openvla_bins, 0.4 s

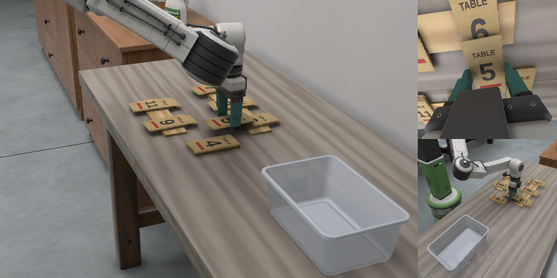R 55 -60 1622, 0 90 44, 45 39 -80, 66. Base. Camera 1498, 0 -90 -44

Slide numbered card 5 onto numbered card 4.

81 138 107 127 136 133 172 128 128 128
